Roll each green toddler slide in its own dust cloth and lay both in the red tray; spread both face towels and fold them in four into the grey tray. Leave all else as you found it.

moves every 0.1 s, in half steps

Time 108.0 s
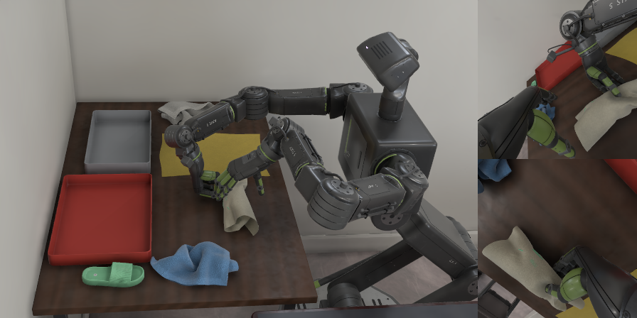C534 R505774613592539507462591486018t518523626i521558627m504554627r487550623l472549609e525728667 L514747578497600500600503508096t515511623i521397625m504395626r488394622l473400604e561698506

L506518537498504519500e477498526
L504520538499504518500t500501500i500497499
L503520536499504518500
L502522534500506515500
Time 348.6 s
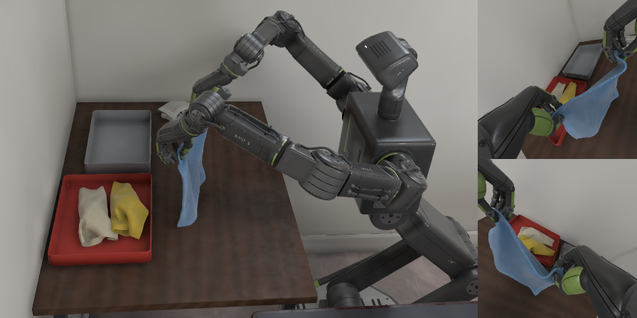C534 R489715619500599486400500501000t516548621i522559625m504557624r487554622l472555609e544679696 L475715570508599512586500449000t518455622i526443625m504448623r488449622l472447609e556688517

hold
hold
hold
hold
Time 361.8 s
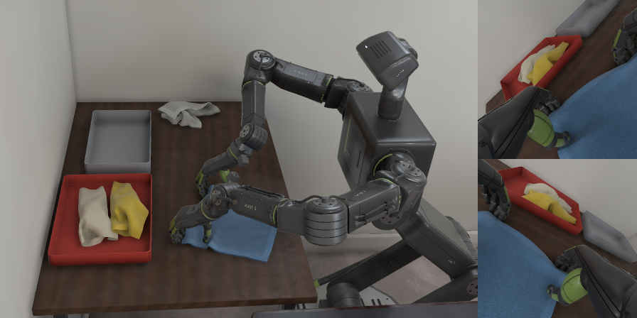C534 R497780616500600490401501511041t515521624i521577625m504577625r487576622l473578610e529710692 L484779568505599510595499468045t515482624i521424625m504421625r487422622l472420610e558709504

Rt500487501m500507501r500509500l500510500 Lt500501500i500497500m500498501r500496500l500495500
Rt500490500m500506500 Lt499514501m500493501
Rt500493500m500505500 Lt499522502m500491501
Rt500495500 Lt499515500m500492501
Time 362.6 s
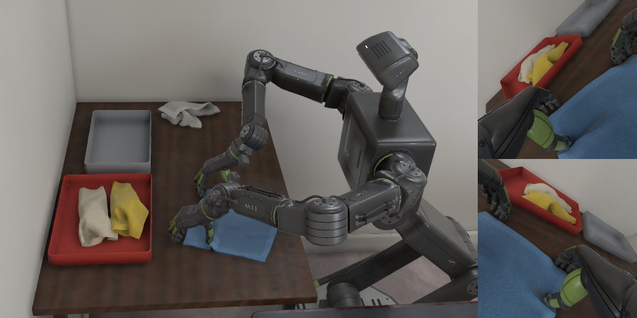C534 R497780616500600490401501511060t515508624i521582625m504584625r487582622l473584610e529710692 L484779568505599510595499468063t515496624i521418625m504417625r487418622l472415610e558709504

Rt501524497i500488499m500494499 L504502500t501476498i500510499m500505500
R503500501t502534493i499483497m500491498 Lt502465494i500517498m500510499r500505500l500504500
Rt501524495i499487498m500490499r500494500l500494500 Lt502476495i500513498m500510499r500506500l500505500
Rt500509498i500493499m500492500r500492500l500493500 Lt501491498m500508499r500507500l500506500
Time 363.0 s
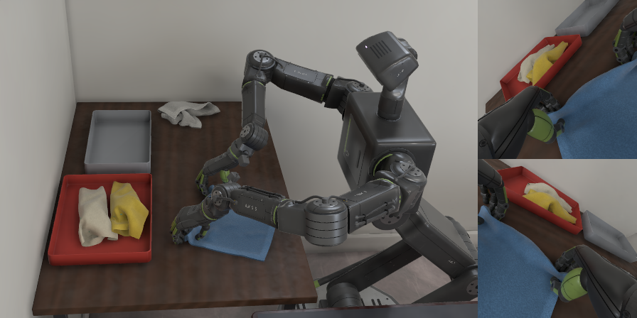C534 R497780616501600490401502511017t517538620i520566623m504575624r487576622l473578610e529710692 L484779568505599510595499468018t517463620i521434624m504426624r487424622l472422610e558709504

R503498501t499495502i500501501m500497501r500496500l500496500 Lt499505502i500498501m500502501r500503500l500503500
R504498500t499483504i501509502m500504501r500503500l500503500 L504500500t498516504i500491502m500496501r500497500l500497500
Rt499478504i500514502m500507501r500507500l500507500 Lt498520504i500487502m500493502r500494500l500493500
Rt499480503m500507501r500506500 Lt499518502m500493501r500494500
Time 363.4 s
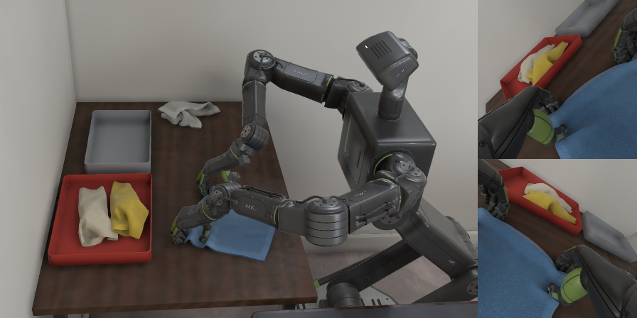C534 R498780616500600490401501511038t516523624i521575625m504577625r487577622l472579610e529710692 L485779568505599510595499468037t515477624i521425625m504425625r487423622l472420610e559709504

Rt499484501i500506500 Lt499515501m500494501
Rt499488500 Lt500511501m500495501
Rt499491500l500501500 Lt500508500m500495501
Rt500499500r500496500l500496500 Lt500501500i500501500m500498501r500504500l500504500
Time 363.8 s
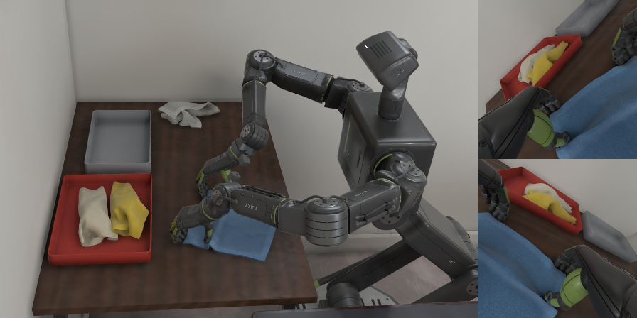C534 R498780616500600490401501511053t515510624i521579625m504579625r487579622l472581610e529710692 L485779568505599510595498468052t515489624i521422626m504422625r487421622l472419610e558709504

Rt501511500i500496500m500498500r500495500l500495500 Lt500490499i500504499m500501500r500507500l500506500
Rt501522498i500491499m500496499 L504502498t501480498i500508499m500504500
Rt502530494i500487498m500493498 Lt502473495i500511498m500506499
R503500501i500489498m500493499r500497500l500497500 Lt501481496i500509499m500506499r500502500l500503500
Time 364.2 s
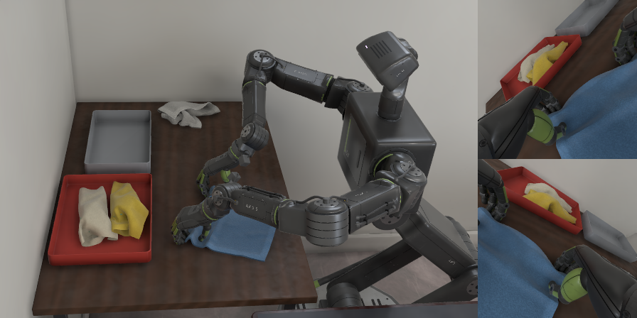C534 R498780616501600490401502511020t516535621i521568624m504573624r487574622l472576610e529710692 L485779568505599510595498468023t517467621i521432624m504426624r487428622l472425610e559709504

Rt501510497i500494499r500496500l500496500 L503502501t500492498m500505499r500503500l500504500
Rt500497502i500500501m500499501r500498500l500498500 Lt499503501i500499500m500502500r500501500l500502500
R504498500t499485505i500507502m500502501r500502500l500502500 L504500500t499513503i500494501m500499501r500498500l500498500
Rt498480505i500509502m500504501r500504500l500504500 L504500500t499517504i500492502m500497502r500496500l501495500
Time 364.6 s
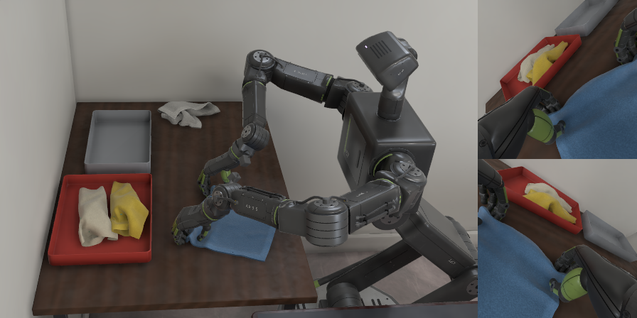C534 R498780616500600490401501511019t516535622i521567625m504571624r487572622l472573610e529710692 L485779568505599510595499468021t516467622i521432624m504429624r487428622l472427610e559709503

Rt499483503i500508501m500504501l500504500 Lt499516503i500493501m500496502r500496500
Rt499486501i500504500 Lt499513502
Rt499490500 Lt499510501m499496501
Rt499492500 Lt499508501
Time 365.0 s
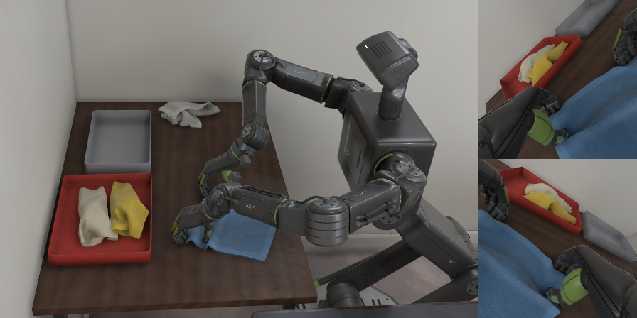C534 R498780616500600490401501511043t515517624i521575625m504575625r487575622l472577610e529710692 L485779568505599510595499468041t515482625i521425625m504426625r487424622l473423610e559709503

hold
Rt500505500i500498500m500499500r500495500l500494500 Lt500496499i500501500m500500501r500506500l500505500
Rt501516498i500493499m500496499 Lt501486498i500505500m500503500
Rt502526495i500488498m500494499 L504504498t502477496i500509499m501505499
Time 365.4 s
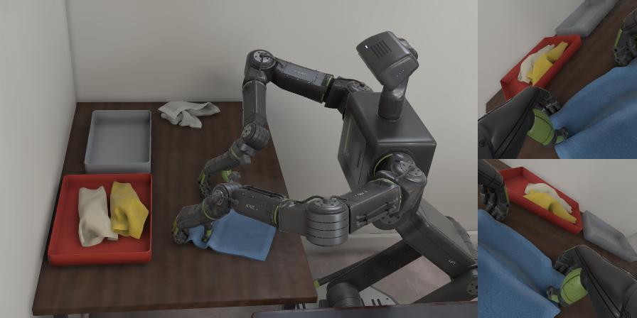C534 R498780616500600490401501511037t515520624i521572625m504573625r487571622l472573610e529710692 L485779568505599510595499468038t515480624i521427625m504426625r487429622l473427610e559709504

Rt502526493i500488497m500493498r500497500l500497500 Lt502477494i500510498m501507498r500502500l500502500
R502500499t501512497i500493499m500495499r500496500l500496500 Lt501488497m500506499r500503500l500504500
Rt500499501i500498500m500496500r500494500l500495500 L503500501t499499500i500502500r500505500l500505500
Rt499493503i500501501m500498501r500495500l500495500 Lt499506503i500499501m500501501l500505499
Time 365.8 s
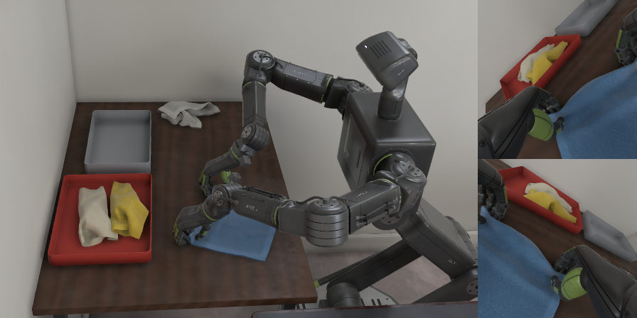C534 R498781616500600490401502511008t517541620i521562623m504566624r487566622l472568610e529710691 L485779568505599510595499468011t517460620i521436624m504433624r487432622l473431610e559709503

Rt499493503r500496500 Lt499507503r500504500
R503498501t499493502i500503501m500501500r500501500l501500500 L504500500t499507502i500498501m500499501r501500500l500499500
Rt499490502i500506501m500504500r500505500l500505500 Lt499510502i500496501m500497501r500496500l500495500
Rt499488502i500507501m500505501r500508500l500508500 Lt499512502i500495501m500496501r500493500l500493500
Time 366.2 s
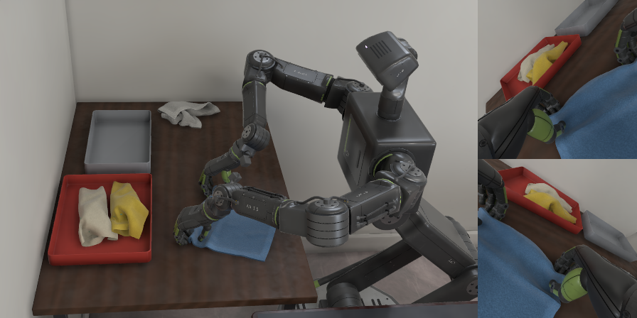C534 R498780616500600490401501511021t515531623i521566625m504568624r487567622l472568610e529710692 L485779567505599510595499468021t516469623i521432625m504433624r488433622l473431609e559709503

Rt499489502i500506501m500504501 Lt499511502m500496501
Rt500491502 Lt499510501m500496501
R503500501t500495501i500499500m500499500r500499500l500499500 Lt499506501i500501500m500499501r500501500l500501500
L504502500
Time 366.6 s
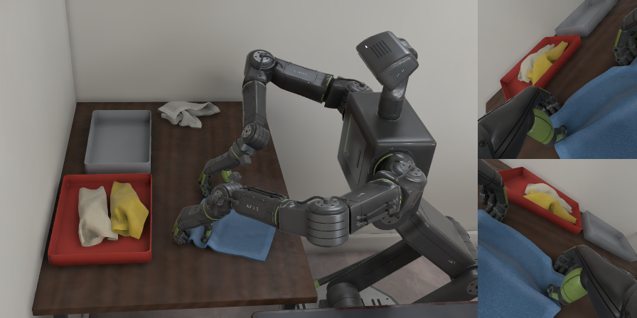C534 R498780616500600490401501511031t515524624i521570625m504570625r487570622l472572610e529710692 L485779568505599510595498468031t515476624i521430626m504430625r487430622l473428609e559709503

Lt500498500i500502499r500506500l500506500
Rt500503500r500495500l500495500 Lt501492499i500504499m500501500
Rt500508499i500497500m500499500 Lt501488498i500505499m500502499
Rt501510498i500496499
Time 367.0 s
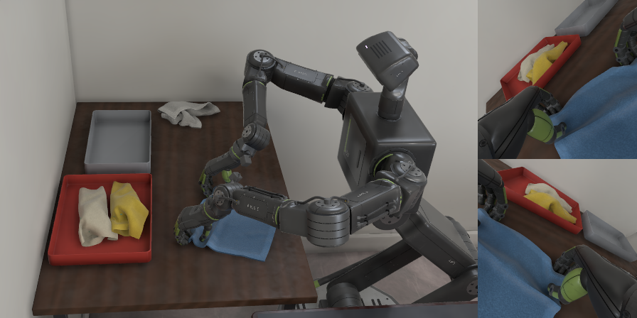C534 R499780616500600490401502511025t515528624i521567625m504568625r487565622l472567610e529710692 L486779567505599510595498468020t516468623i521435624m504431625r487435622l473433609e559709503

R503500501t501511498i500495499m500497500r500498500l501498499 Lt500492498i500504499m500503499r500502500l500502500
R503500501t501511497i500494499m500496499r500498500l501498499 Lt500493498i500504499m500504500
Rt500507498i500496499r500498500l500498500 L504500500t500497499m500503500r500502500l500502500
Rt500501500i500498500r500497500l500498500 L504500500t500500501i500501500r500502500l500502500
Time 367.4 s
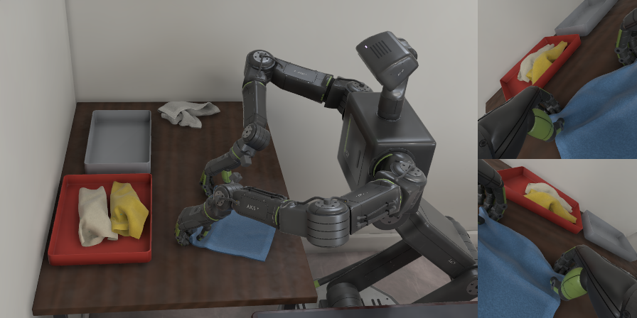C534 R499780616500600490401502511009t516539621i521561624m504565624r487563622l472565609e529710692 L486779567505599510595498468010t516461621i521439624m504435624r488437622l472435609e559709503

Rt499497501i500501500l500498500 Lt500503502i500499501m500500501l500502500
R503498501t499495502i500502501m500500501l500498500 Lt499505502r500502500
Rr500499500 Lt499502501i500500501m500501501r500502500l500502500
R504498500 Lt499503501r500502500l500502500
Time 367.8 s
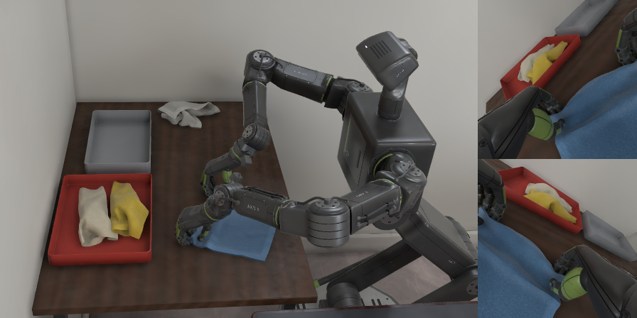C534 R499780616500600490401501511014t516535623i521563625m504564625r487561622l472563609e529710692 L486779567505599510595499468012t516463623i521438625m504435625r488439622l472437609e559709503

Rt500500501i500498500m500499500r500499500l500499500 L504502500t500501500i500502500m500502500
Rt500505499i500496499m500497499r500499500 Lt500497499i500503499m500503500r500502500l500502500
Rt501507498i500495499m500497499r500498500l500499500 L504502500t500498500m500502500
R503500501t501509497i500495499m500497499l500498500 Lt500497500i500502500m500502500
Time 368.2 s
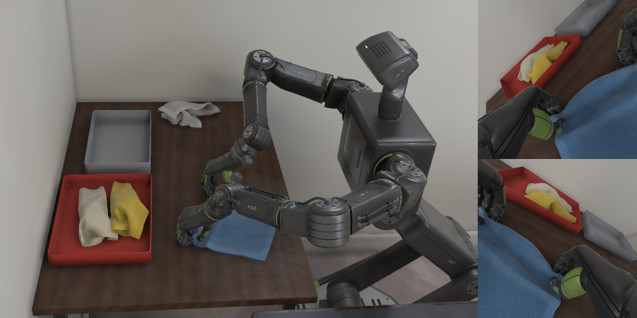C534 R499780616500600490401501511006t516540622i521560624m504562624r487559622l472562609e529710692 L486779567505599510595499468008t516462622i521440624m504437624r488441622l472440609e560709503

R503500501t501510496i500494498m500497499 L504500500t501491497i500505499m500503499
Rm500497499r500499500 Lt501488496i500507498m500504499r500501500l500501500
R503498501t500507498i499495499m500498500l500499500 L503500501t500492497r500502500
Rt501509497i499494498m500498500r500499500 Lt500491497l500501500
Rt502516493i499489496m500496499r500499500l500499500 L503500501t501488495i499508497m500503499l500501500
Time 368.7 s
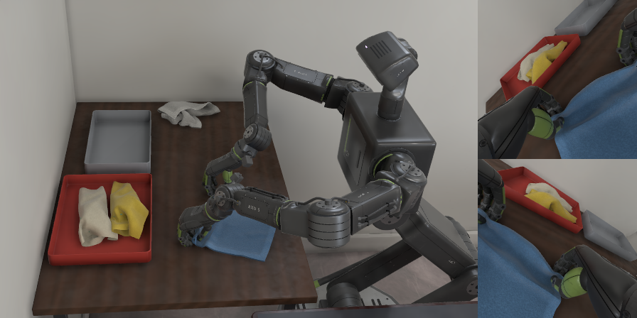C534 R500780616500600490401501511003t516542622i521559624m504559624r487558622l472560609e529710691 L487779567505599510595498468003t516459622i521442624m504440624r488443622l472441609e560709502

R503498501t502520490i500486495m500494498r500498500l500499500 L504500500t501484494i499510497m500504499
R504498500t503523489i500485495m500494498l500499500 Lt503476488i499515494m500507497
Rl500499500 Lt503476488r500501500l500501500
Ri498485494m501494498r500499500l500498500 L503500501m500507498l500502500
Rt503522489i498483494m501493498r500498500l500498500 Li499516494r500501500
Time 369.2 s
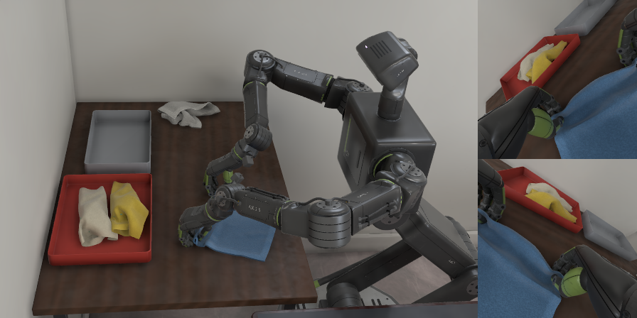C534 R500780616500600490401501511000t516544621i521559625m504557624r487556622l472557609e529710691 L487779567505599510595498468001t516457622i521441625m504441624r488444622l472443609e560709502

Rt503523488i498482493 Lt503475487i499517493m501508497r500501500
R503498501t503524487m500492497r500498500l500498500 L504500500i499518493m501508497r500501500
R504498500t503525487i498481493 Lr500501500
L505500502t503474486r500501500l501501500
Ri499481492r500499500 Lm500508497r500501500
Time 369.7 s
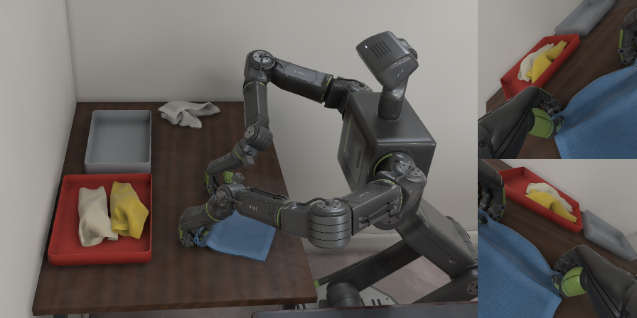C534 R500780615500600490401501511000t516544622i521559625m504557624r487554622l472555609e529710691 L487779567505599510595499468001t517457622i523442625m504442624r488445622l472443609e560709502

Rt504526487i499480492m501492497l501499500 Li497518493
Rt504526486r500499500
Lr500501500l500501500
Rm500491496r500499500l500499500 Lt503473486i499519492m501508497
Rt504527485
hold
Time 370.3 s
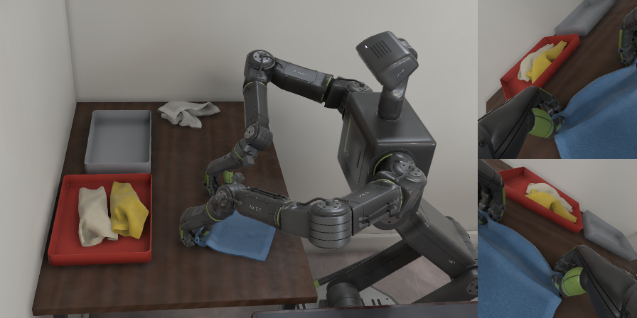C534 R500780615500600490401501511000t515544622i519559626m504556625r487552622l473554609e529710691 L487779567505599510595499468000t517457622i523442625m504443624r488447622l473445609e560709502

Lm500508497
L503498501
R503488501 L503488501
R503474501e504480498 L503476501r500501500l500501500
R504460500499500503500 L505460502501500502500t501472486
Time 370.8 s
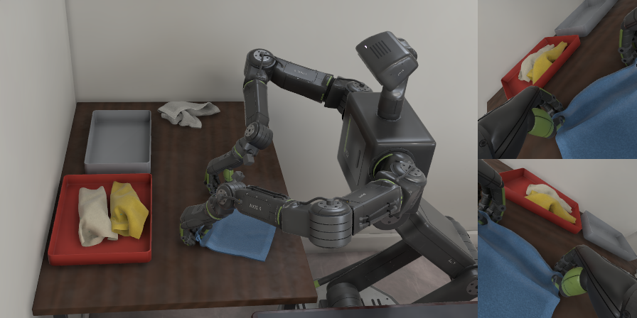C534 R500778615500600490401501511000t515544622i519559626m503556624r487552622l472553609e529708691 L488777567505599510595498468000t519457622i525442625m504444624r488447622l473445609e561708502

R508452498500500504500 L507450501500500504500t500475487i495517493e513476494
R513450499 L511448499t499483492i495513495m500504498e516474492
R517452499501500502500 L516452497501502502500t499490496i496510497m500502499e519480489
R525454497500500504500 L524454495502502504500
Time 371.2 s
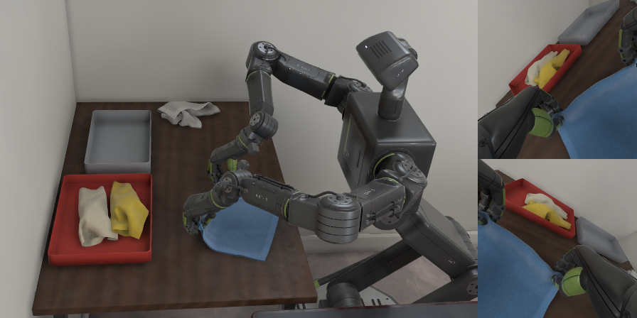C534 R503768615498599490401499511000t515544622i519559626m503556624r487552622l472553609e531702692 L490767567503599510595501468000t517457622i521441625m504444624r488448622l473446609e564704500

R532456494 L532456494
R541464492502500504500 L539462493502500504500
R544474491502500504500 L541470492502500504500
R546482490502500508500 L544482491503500507500
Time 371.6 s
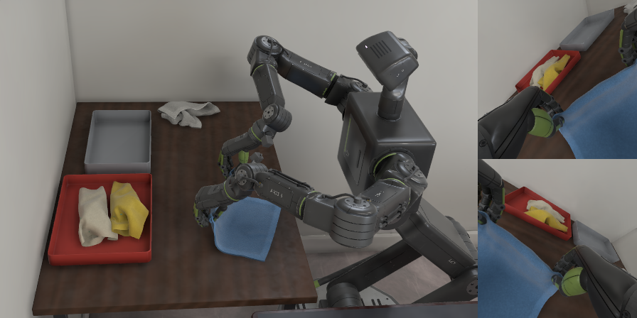C534 R510760613495599491401496511000t515544622i519559626m503556625r487552622l472553609e532697690 L497759565500599511595504468000t516458623i521441626m504444624r488448622l473446609e572702495

R549488491501500511500 L549490491504500509500
R552494489501500513500 L550494490503500512500
R550500490501500513500 L549498491503500512500e548512471
R547510492501500511500t505527486 L547510492504500509500
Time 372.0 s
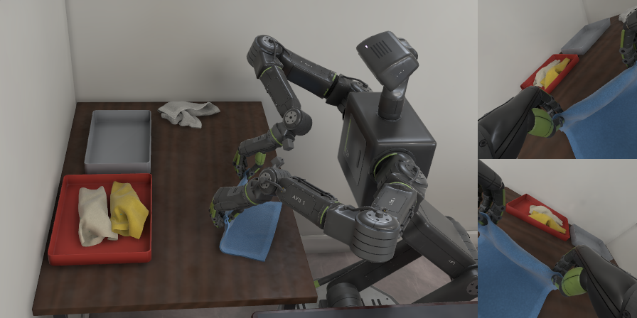C534 R521759610486599492402487511000t515544622i519559626m503556625r487552622l472553609e531694682 L507758562491599514594513468000t516458623i521441626m504444624r488448622l473446609e582705488

R543522493501500511500 L543522493502500510500
R541532492501500511500r500499500 L541534492502500510500
R541538492502500510500i501479491 L541536492504500509500
R539538493502500508500l500499500 L539536493504500509500
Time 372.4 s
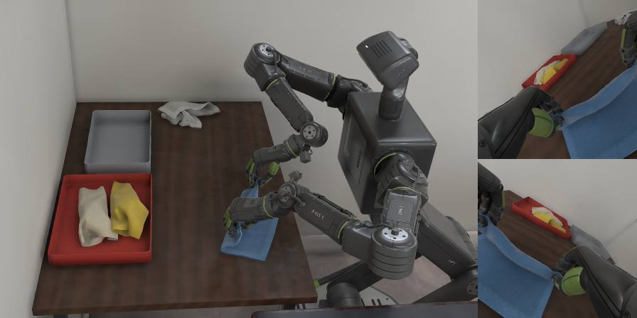C534 R529765609478597493403479511000t516545622i522559626m503556625r487551622l472553609e528696670 L516764560484597517593521469000t516458623i521441626m504444624r488448622l473446609e591712483

R535534495500500509500t503527485m501490496 L533534496502500508500
R527528496i492481492e501508449 L525528497
R519522498501500502500r500499500e507498457 L519522498501500502500
R511510499501500502500
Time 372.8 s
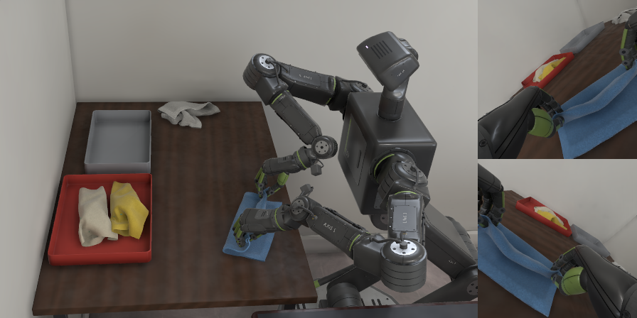C534 R535772607473596493404474511000t516546622i522559626m503554624r487551622l472553609e528699659 L521771559480596518592525469000t516458623i521441626m504444624r488448622l473446609e597717481

R505502502i497478491 L503502503
hold
hold
Rt503527485l500499500
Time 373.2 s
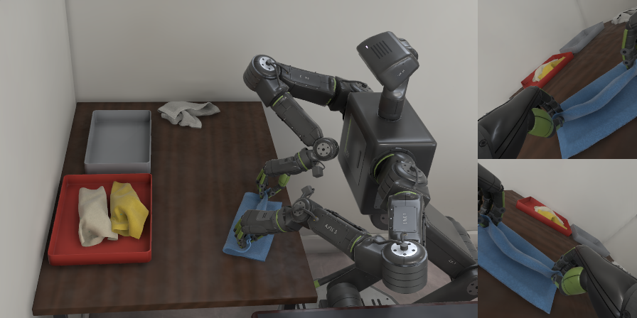C534 R536772607473596493404474511000t516546622i522559626m503554624r487550622l472552609e528699658 L521772559480596518592525469000t516458623i521441626m504444624r488448622l473446609e597717481

hold
R499500503 L501498502
R495502504 L495502503
R493506503 L489506505
R493508503 L489508505
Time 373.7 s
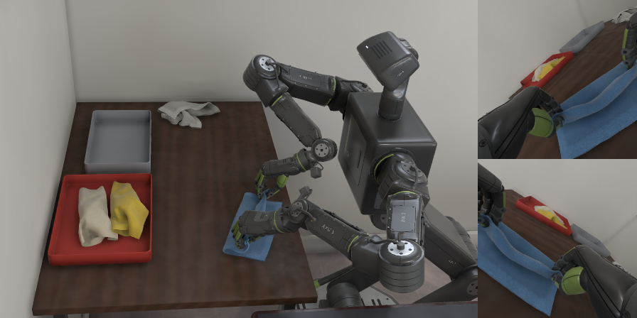C534 R535773607473596493404474511000t516546622i522559626m503554624r487550622l472552609e528699658 L520772559480596518592525469000t516458623i521441626m504444624r488448622l473446609e596717481

R495506503 L491506504
hold
hold
hold
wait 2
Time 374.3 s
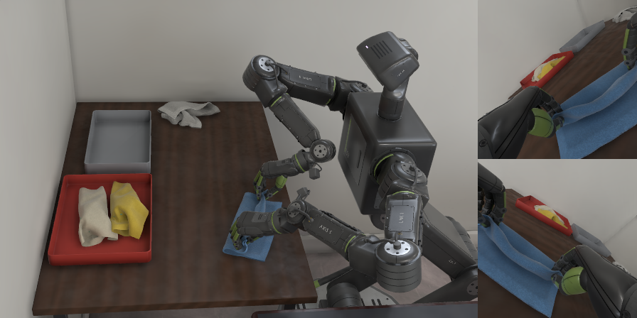C534 R534774607473596493404474511000t516546622i522559626m503554624r487550622l472552609e528700659 L519773560480596518592525469000t516458623i521441626m504444624r488448622l473446609e594717482

R501498502499500498500t502521489i498482492m501494497r500501500l500502500 L501498502499500498500t500491497i499510497
R501498502500500496500t500505497i499491496m501500499r500506500l499506500 L501498502498500496500t500495499i500507498m501501500r500498500l500498500
R501496502499500494500t499490502i499500499m501506501r500511500l500508500 L501496502498500496500t499505501i500500499m500496501r500492500l499493501
R501496502499500494500t499483503i499505499m501510501r501508499l500510500 L499496503497500495500t499511501i500496499m500493500r500492499l500489500
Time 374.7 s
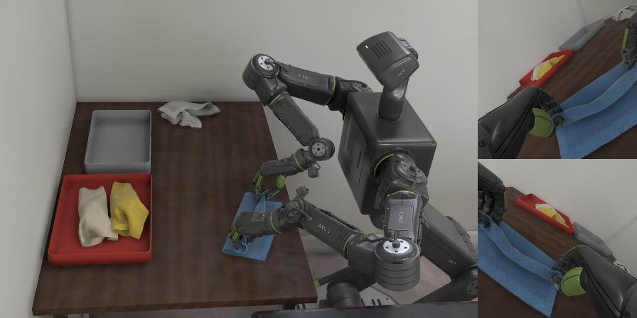C534 R534774607476597493403477511000t516543622i522560626m503557625r487556622l472557609e528699660 L519773560482597518592523469002t516459623i521441626m504443625r488445622l472443609e593717482

R499496503499500494500t498484503i499503500r500507500 L499496503497500495500t499511501m500494500r500492500l500493500
R499496503497500495500t499485501i500508500m500510500r500509500l500509500 L501496502497500495500t500513501i500491500m500492500r500490500l500491500
R501496502497500495500t500494500i500505500m500504500r500507500 L501494502497500495500t500507500i500494500
R502494504500500496500t500494500i500507500m500506500r500509500l500509500 L501494502497500495500t500508500i500492500m500493500r500491500l500491500
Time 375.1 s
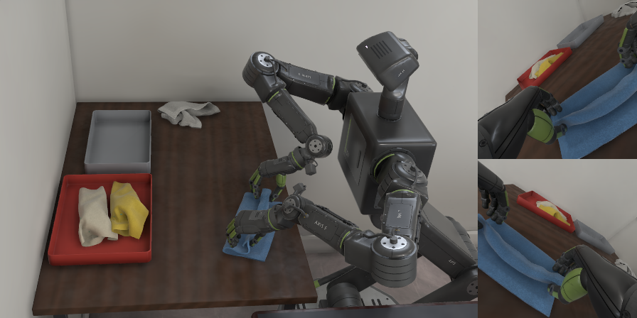C534 R534774608481598492402482511028t515525625i521567625m504568625r488567622l472568609e528699664 L519773560487598516593518468026t515474624i521433625m504433625r488432621l472431609e592715483

R502492504500498496500t500497500r500505500 L501492502497502495500r500495500e492484506
R502488504501496493500t500494500i500507500m500507500r500507500l500508500 L500488500497502495500t500507500i500493500m500493500r500493500l500492500
R501484506501496493500t500497500i500504500m500504500r500504500l500504500 L497482499497502495500
R501480506499496494500t500493500i500507500m500507500r500507500l501507500 L499478498496502495500t500507500i500493500m500493500r500493500l500493500
